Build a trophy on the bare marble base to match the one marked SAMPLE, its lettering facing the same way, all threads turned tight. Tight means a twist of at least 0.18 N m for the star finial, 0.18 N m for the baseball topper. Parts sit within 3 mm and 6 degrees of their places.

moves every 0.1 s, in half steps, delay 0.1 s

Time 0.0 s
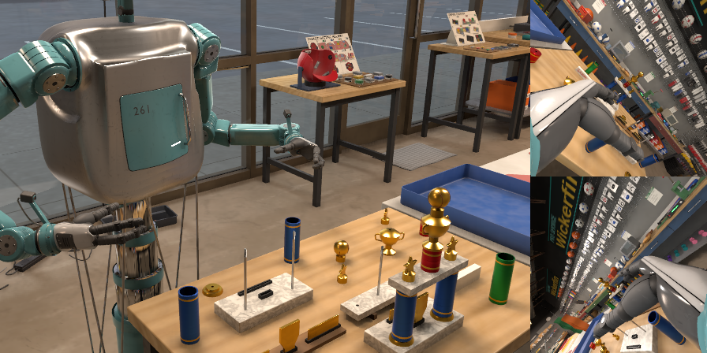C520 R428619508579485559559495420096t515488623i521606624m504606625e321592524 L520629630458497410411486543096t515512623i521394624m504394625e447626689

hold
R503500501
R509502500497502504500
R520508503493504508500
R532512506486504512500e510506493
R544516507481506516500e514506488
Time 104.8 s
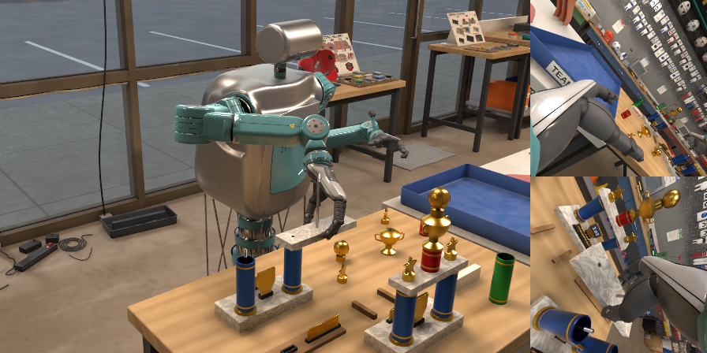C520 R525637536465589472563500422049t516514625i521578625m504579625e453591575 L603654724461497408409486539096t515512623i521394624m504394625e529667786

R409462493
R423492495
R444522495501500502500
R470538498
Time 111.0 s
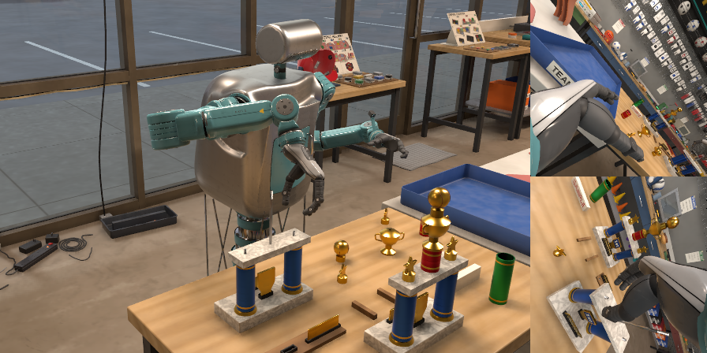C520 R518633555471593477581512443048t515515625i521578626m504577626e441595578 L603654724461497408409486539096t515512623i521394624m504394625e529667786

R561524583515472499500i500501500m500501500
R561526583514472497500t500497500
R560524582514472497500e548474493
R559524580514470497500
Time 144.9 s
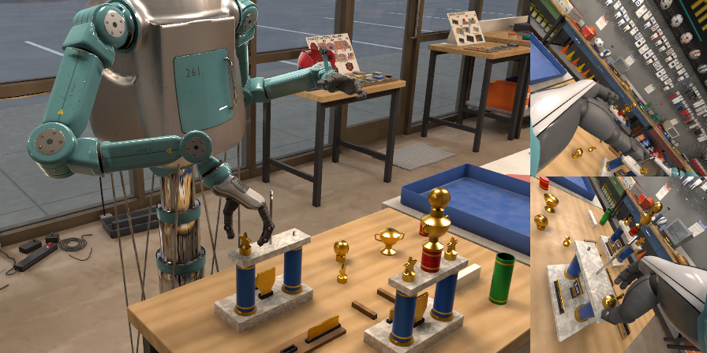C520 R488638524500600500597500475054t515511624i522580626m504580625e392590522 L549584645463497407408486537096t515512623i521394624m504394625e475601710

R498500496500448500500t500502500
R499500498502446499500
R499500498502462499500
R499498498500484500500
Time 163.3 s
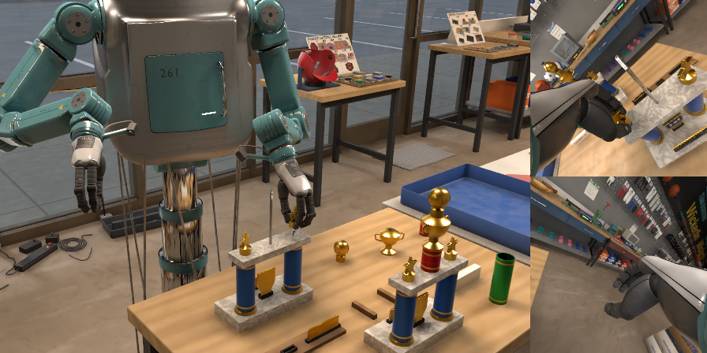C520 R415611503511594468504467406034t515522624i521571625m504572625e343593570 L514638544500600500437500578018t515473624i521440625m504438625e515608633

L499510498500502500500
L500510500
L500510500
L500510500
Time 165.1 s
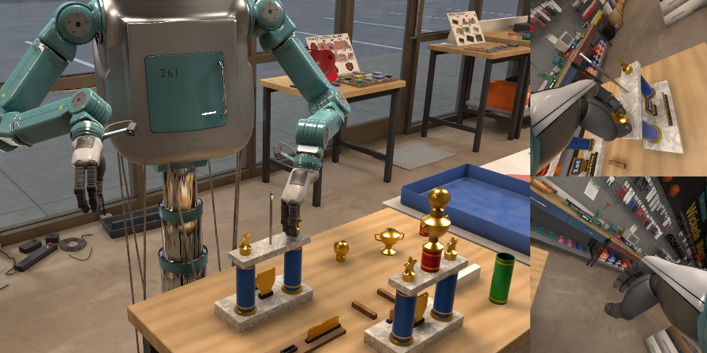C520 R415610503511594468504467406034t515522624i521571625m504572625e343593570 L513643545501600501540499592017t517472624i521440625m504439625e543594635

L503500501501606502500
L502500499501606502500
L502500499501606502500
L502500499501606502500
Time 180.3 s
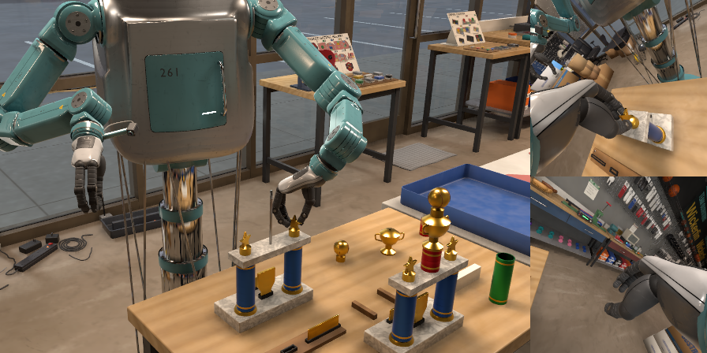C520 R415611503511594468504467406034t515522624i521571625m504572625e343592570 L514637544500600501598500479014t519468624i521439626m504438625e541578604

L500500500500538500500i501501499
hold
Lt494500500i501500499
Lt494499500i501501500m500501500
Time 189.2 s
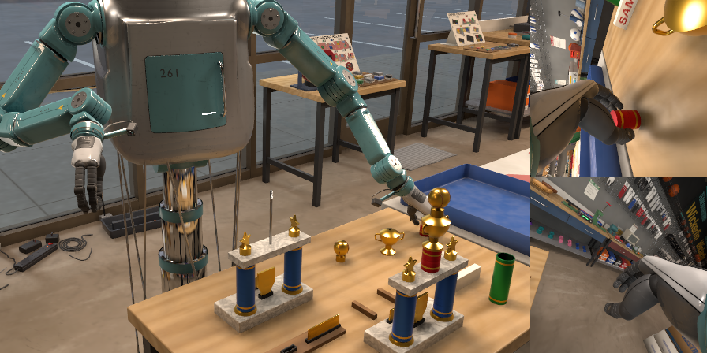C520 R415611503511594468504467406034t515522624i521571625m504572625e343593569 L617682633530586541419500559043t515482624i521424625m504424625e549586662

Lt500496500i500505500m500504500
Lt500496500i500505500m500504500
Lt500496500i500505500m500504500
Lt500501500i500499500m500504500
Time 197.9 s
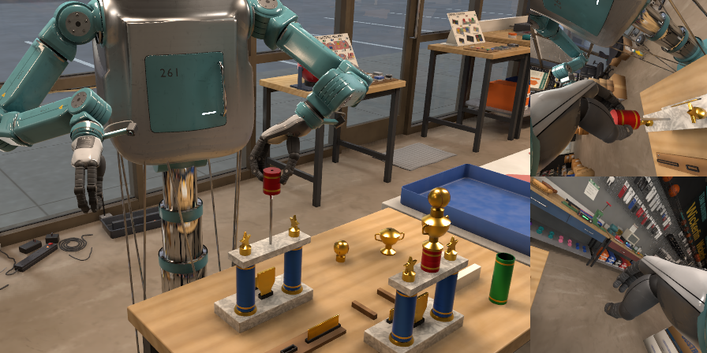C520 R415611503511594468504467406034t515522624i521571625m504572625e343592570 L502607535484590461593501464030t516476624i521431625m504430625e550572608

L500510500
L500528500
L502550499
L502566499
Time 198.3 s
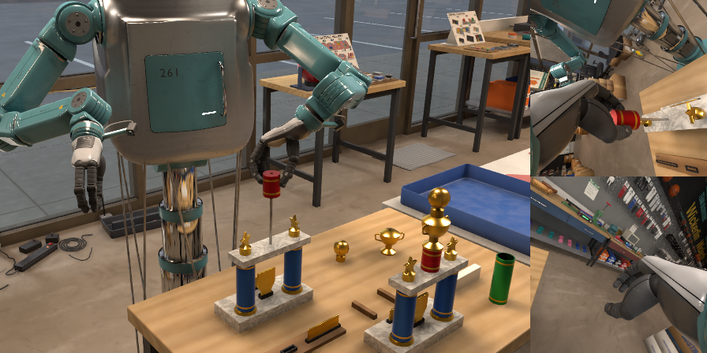C520 R415611503511594468504467406034t515522624i521571625m504572625e343592570 L502610535484591461593501464030t514476624i521431625m504430625e549573609

L500576500
L500578500e486522503
L502576499
L502570499
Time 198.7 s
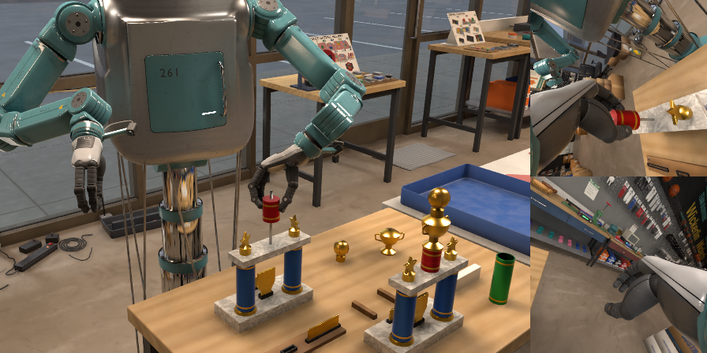C520 R415611503511594468504467406034t515522624i521571625m504572625e343592570 L502626535484591461593501464030t514476624i521431625m504430625e546579610

L500556500t503476493m500509497
L500538500
L502520499
hold
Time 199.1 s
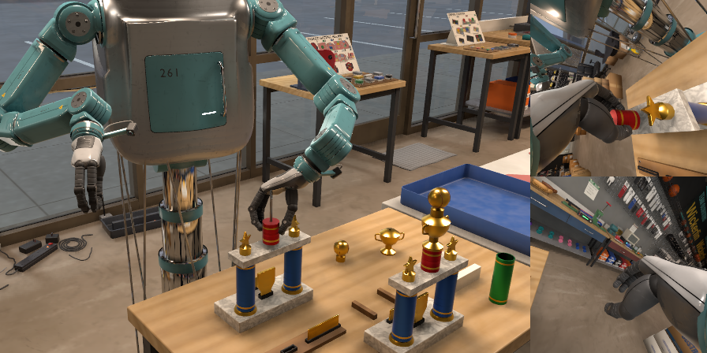C520 R415611503511594468504467406034t515522624i521571625m504572625e343592570 L502638535484590461593501464030t515476624i521431625m504430625e543583610

L500502500
hold
hold
Lt501488497i500509498m501504499
Lt499500500i500501500m500501500
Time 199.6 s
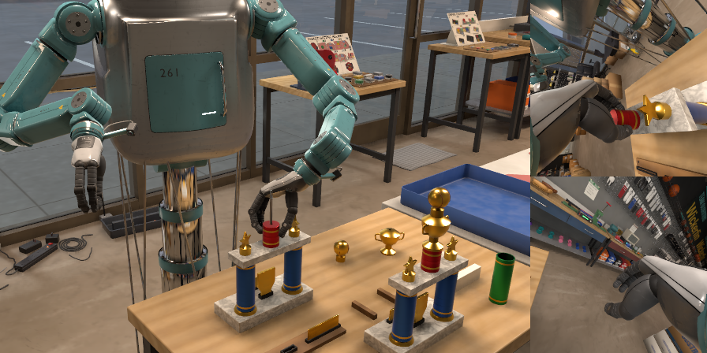C520 R415611503511594468504467406034t515522624i521571625m504572625e343592570 L502639535484590461593501464030t515476624i521431625m503430625e542583610

Lt500501500i500499500m500499500
Lt500501500i500498500m500498500
Lt500501500i500498500m500497500
Lt500502500i500498500m500497500
Lt500507500i499493500m500493500
Lt500506500m500495500
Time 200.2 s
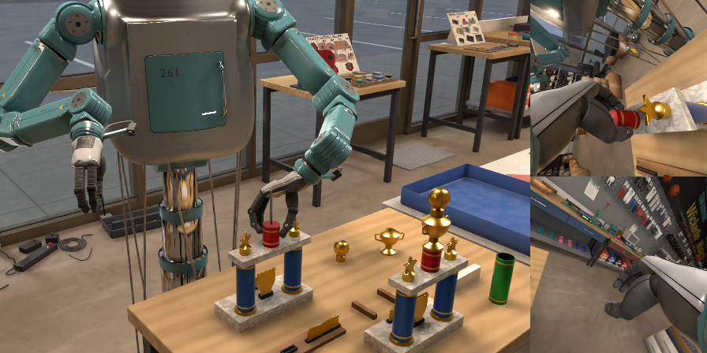C520 R415611503511594468504467406034t515522624i521571625m504572625e343592570 L502639535484591461593501464036t515479624i522428625m503427625e542583610

Li500496500
hold
Lm501500500
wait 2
L504482507t500505500i500495500m500495500
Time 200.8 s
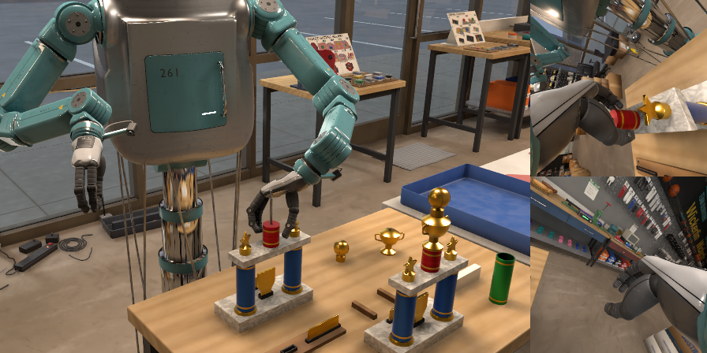C520 R415611503511594468504467406034t515522624i521571625m504572625e343592570 L502639535484591461593501464047t515484624i521422625m504422625e542583610

L508462516t500510500i500490500m500490500
L514444527503496501500
L522436538505490502500
L538448552505480502500
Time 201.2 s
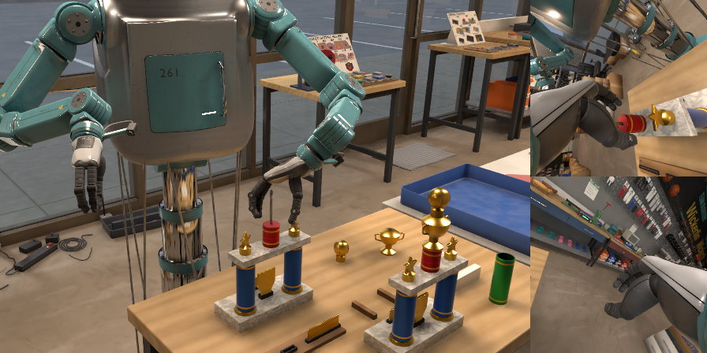C520 R415611503511594468504467406034t515522624i521571625m504572625e343592570 L504630539485591461594501466065t515493624i521413626m504413625e546581613

L555472564508472503500
L567496569510470502500e548476588
L573514568510468502500
L575528567508468503500
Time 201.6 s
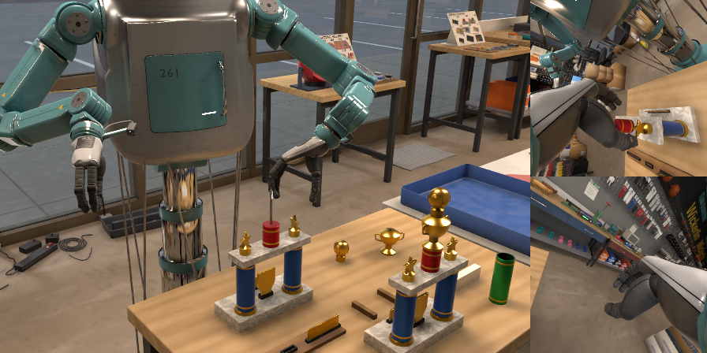C520 R415611503511594468504467406034t515522624i521571625m504572625e343592570 L517625553492593464599503486067t515494624i521412626m504412625e557576629

L574532565507468501500
L574534565507466501500
L573536563505466502500
L573536563504466500500
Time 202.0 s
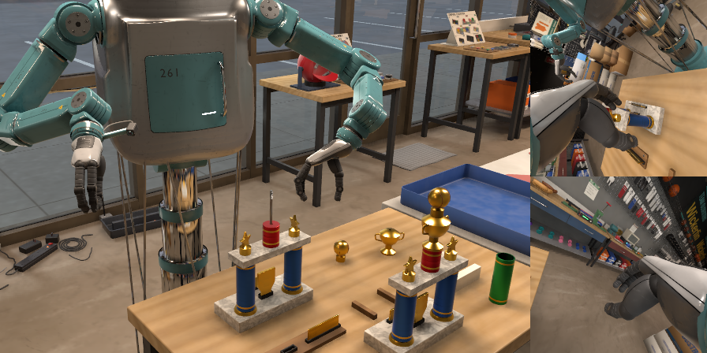C520 R415611503511594468504467406034t515522624i521571625m504572625e343592570 L533632567499595468599505512067t515494624i521412626m504412625e562571648

L574536565504466498500
L574536565504468498500
L573536563504468498500
L573536563504466498500
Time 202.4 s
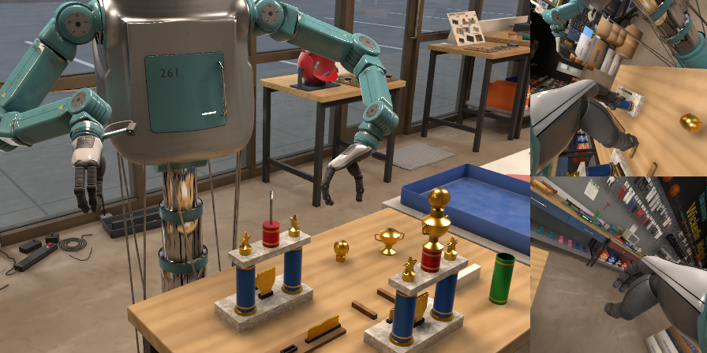C520 R415611503511594468504467406034t515522624i521571625m504572625e343592570 L549640581507596472593504536067t515494624i521412626m504412625e564563662

L573536563504466498500
L573538563501466497500
L573540563500466496500e499476521
L571544563500466496500
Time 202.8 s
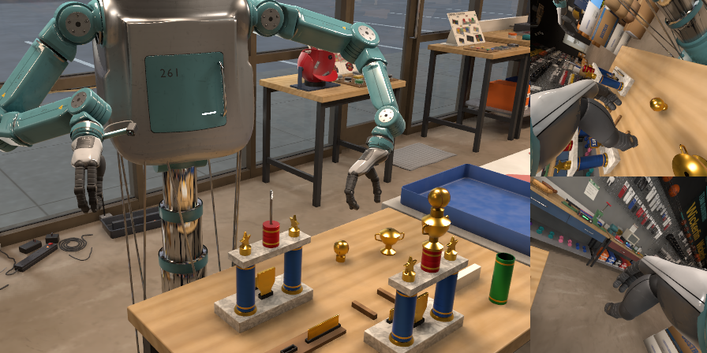C520 R415611503511594468504467406034t515522624i521571625m504572625e343592570 L565648595515596476581502559067t515494624i521412626m504412625e564557670

L569548559498466496500
L559558553498468496500e475546526
L550564544498470496500e463564528
L532560531498476496500e463564519
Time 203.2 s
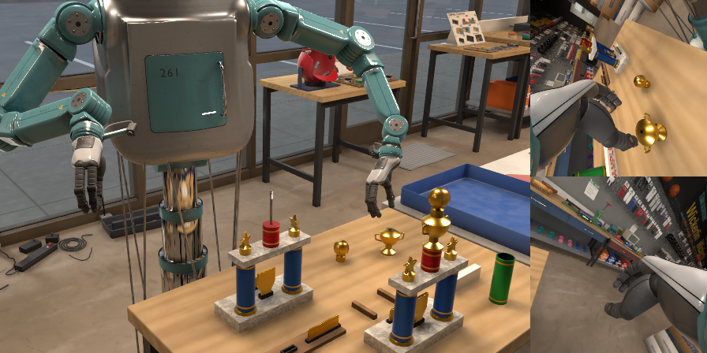C520 R415611503511594468504467406034t515522624i521571625m504572625e343592570 L579659608523595480564501576067t515494624i521412626m504412625e561560674

L514546515498482496500e472548508
L504526503501490497500e485526501
Le496508500
L500502500
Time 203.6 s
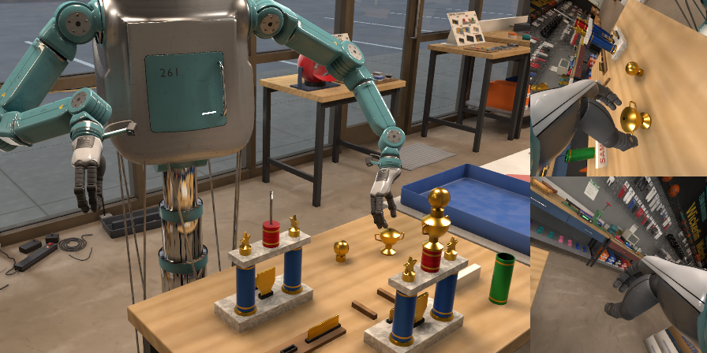C520 R415610503511594468504467406034t515522624i521571625m504572625e343592570 L583667611527595482555500583067t515494624i521412626m504412625e555570676

hold
hold
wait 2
L494508488500494500500
L490520476500488500500
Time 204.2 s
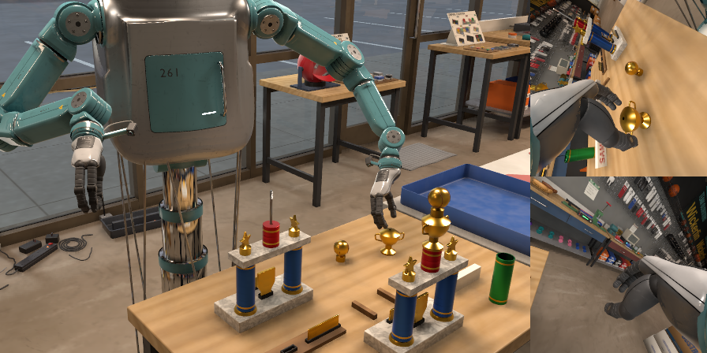C520 R415611503511594468504467406034t515522624i521571625m504572625e343592570 L583668611527595482555500583067t515494624i521412626m504412625e555570676

L497534477
L508540485
L509536491
L506524495
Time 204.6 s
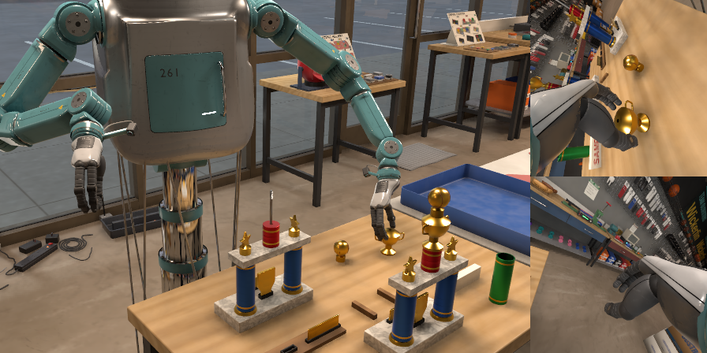C520 R415611503511594468504467406034t515522624i521571625m504572625e343592570 L583675607528595483551500586067t515494624i521412626m504412625e553577672

L504512498
hold
L500500500
hold
Lt500496500i500502500m500503500
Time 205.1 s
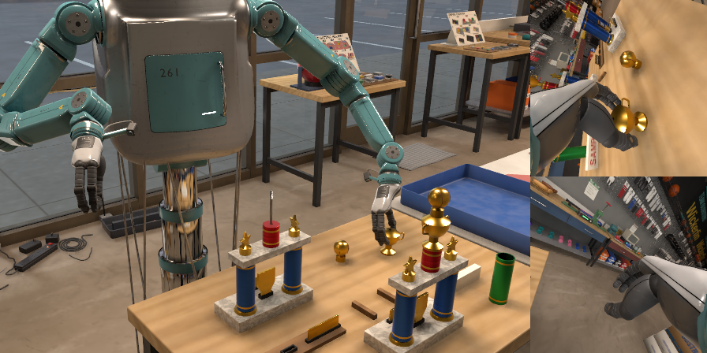C520 R415611503511594468504467406034t515522624i521571625m504572625e343592570 L583677606528595483551500586067t515494624i521412626m504412625e551581670

Lt500494500i500504500m500505500
Li500505500m500505500
Lt500495500i500505500m500505500
Lt500496500i500505500m500505500
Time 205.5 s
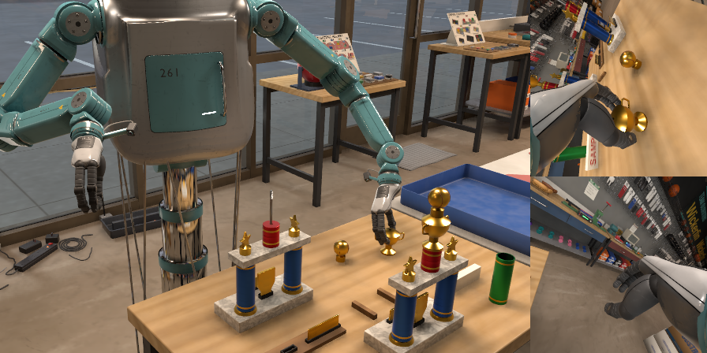C520 R415611503511594468504467406034t515522624i521571625m504572625e343592570 L583677606528595483551500586057t515489624i521416625m504417625e551581670

Lt500496500i500505500m500505500
Lt500496500i500505500m500505500
Lt500501500i500505500m499500500
Li500505500m500499500
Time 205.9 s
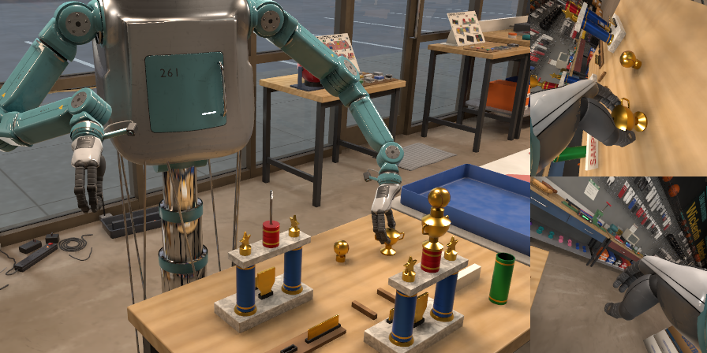C520 R415611503511594468504467406034t515522624i521571625m504572625e343592570 L583677606528595483551500586050t515487625i521422626m504421626e551581670

Lt500494499i500503499m500502499
Lt501482498i499508499m500506499
Lt502473495i499514497m500509498
Lt502473495i499516497m500509498
L500500500t502473494i500518496m501511498
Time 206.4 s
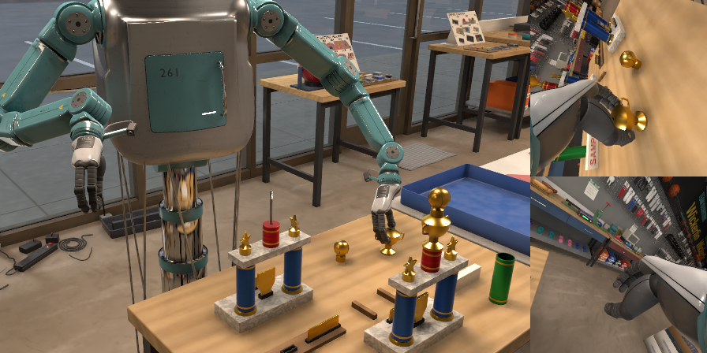C520 R415611503511594468504467406034t515522624i521571625m504572625e343592570 L583677606528595483551500586047t515484624i521423625m504422625e551581670

hold
hold
L500480500
L500458496e523458518
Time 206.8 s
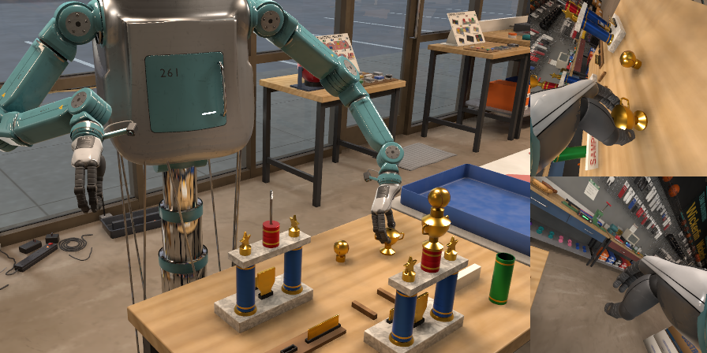C520 R415611503511594468504467406034t515522624i521571625m504572625e343592570 L583677606528595483551500586046t515484624i522424625m504422625e551581670

L496436479e534438514
L491422462e539430505
L488420441e539434489
L487428426e535446473
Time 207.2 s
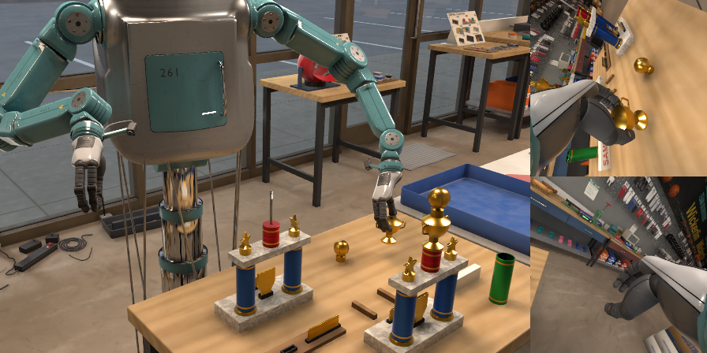C520 R415610503511594467504467406034t515522624i521571625m504572625e343592570 L583665602528594484551500586046t515484624i522424625m504422625e558569672

L486434417
L485438413
L484442412
L483444410
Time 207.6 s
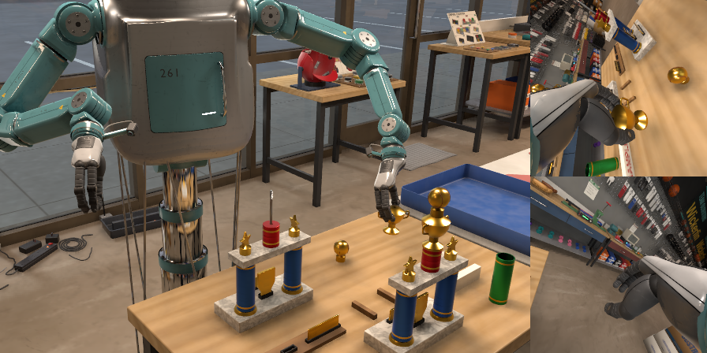C520 R415611503511594468504467406034t515522624i521571625m504572625e343593570 L580650585528594483551500586046t515484624i522424625m504422625e564560665

L479446407
L477446408
L472444411
L466444416498498501500
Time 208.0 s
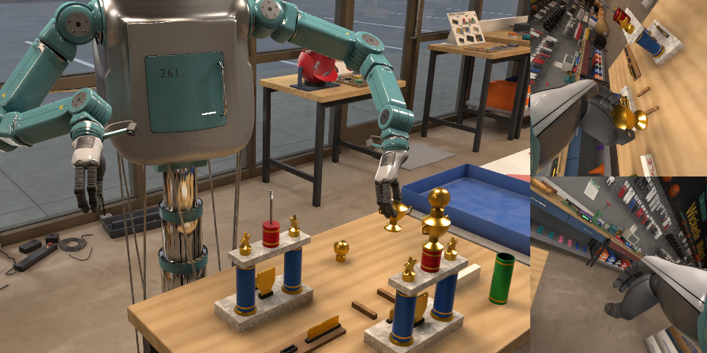C520 R415611503511594468504467406034t515522624i521571625m504572625e343593570 L575639565528595484551500586046t515484624i522424625m504422625e566561656

L457442421498494501500
L449440427500488500500
L439438435500484500500
L432438443498482501500
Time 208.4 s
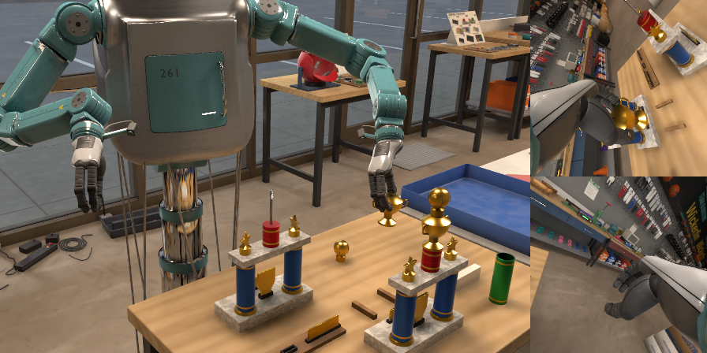C520 R415611503511594468504467406034t515522624i521571625m504572625e343593570 L567626548529595485547500588046t515484624i522424625m504422625e565564645

L426438453498482501500
L420440463500482500500
L414442472500482500500
L411444481500482500500
